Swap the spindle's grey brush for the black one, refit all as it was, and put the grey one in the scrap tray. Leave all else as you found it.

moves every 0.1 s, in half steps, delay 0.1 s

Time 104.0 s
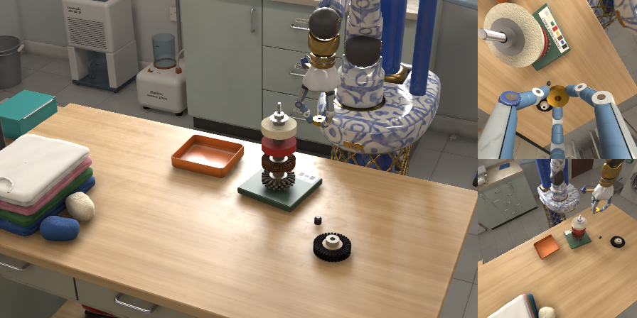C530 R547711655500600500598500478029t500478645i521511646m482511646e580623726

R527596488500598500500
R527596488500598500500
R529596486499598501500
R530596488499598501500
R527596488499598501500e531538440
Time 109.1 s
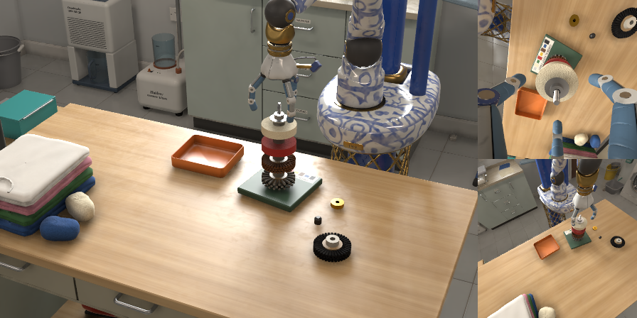C530 R521706668500600500440500420110t500437647i554531647m446532647e580625722

R500524500
R500540500
R501548499500502500500
R500542500
R499532501t500503500i498499500m502498500
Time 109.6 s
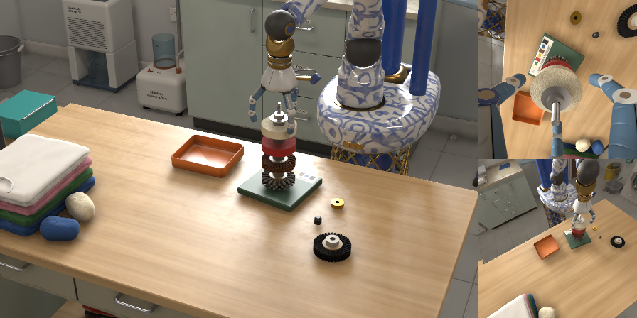C530 R521715668500600500439500421110t500437647i554531647m446532647e580626719

R501520501t500509500i493496500m507495500
R501510499t500512500i490494500m511494500
Ri490494500m511494500
Rt500505500i490494500m511494500
Rt500492500i490494500m510494500
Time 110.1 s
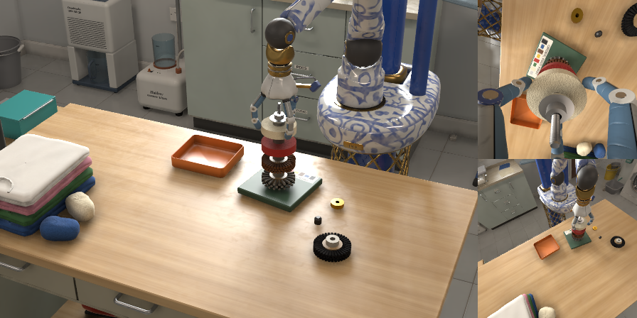C530 R521719668500600500439500421087t500447647i544525647m457525647e580627717

Rt500495500i499500500m501499500
Rt500501500i496499500m504498500
Rt500508500i491496499m509496499
Rt500509500i488494498m512494498
Rm512494498
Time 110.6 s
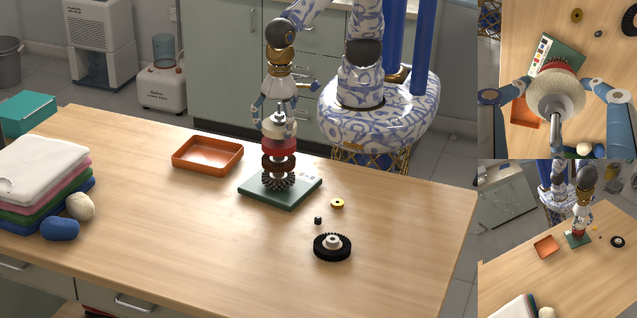C530 R521719668500600500439500421083t500446647i541523647m459523647e580627717

R499496501
R500482503
R501462501
R500446500
R500438500
R500430500e505494514
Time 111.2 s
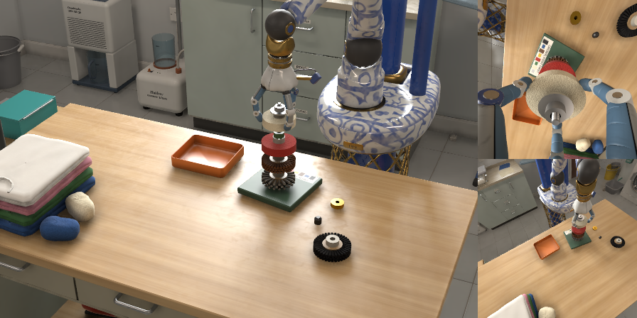C530 R521712668500600500439500421081t500447647i540522647m460522646e580626720

R500426500
R500426500
R496430504m509495499
R474444519
R451460539
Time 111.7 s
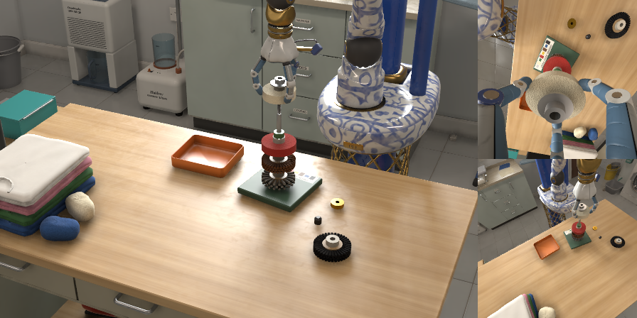C530 R521694668500600500439500421079t500447647i539522646m461522646e581624724

R432482557
R424502565
R422522566m508496499
R424536565i492496499
R428548564
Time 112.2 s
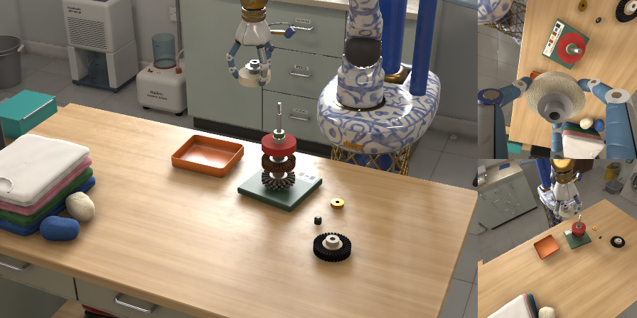C530 R506689682500600500439500421078t500447647i539521646m462521647e574625725

R432554559500500500500e464516477
R432558557
R432560557
R432558559i493496499m507496499
R432556559
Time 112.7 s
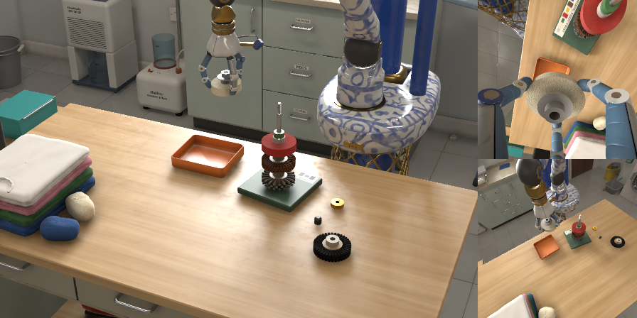C530 R485705700501600500439500420077t500447647i538521646m462521647e563629720

R432558557
R432558557
R432558557
R431558558
R432556557i493496499e433548503
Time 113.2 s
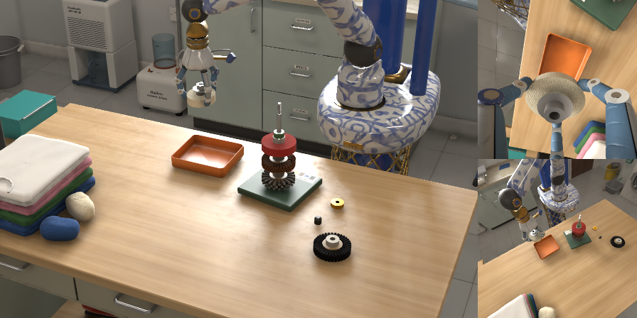C530 R467721716501600500439500420077t500447647i538521646m462520647e545638718

R434556555
R432558557
R431558558m506496499
R432560557
R437564550i494496499
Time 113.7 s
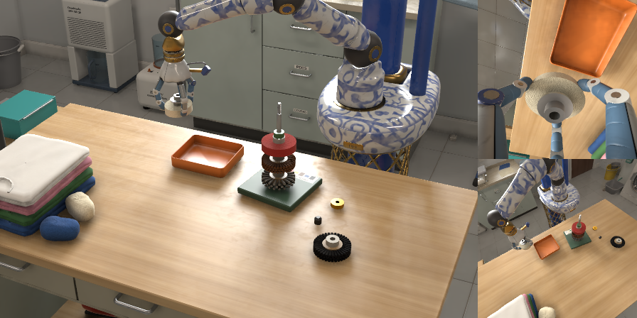C530 R448737733501600500439500420077t500448647i538521646m462520647e526653723

R453574537
R470584523
R489578508
R497564500i495497499m505497499
R500544497t500501500i498499500m502499500
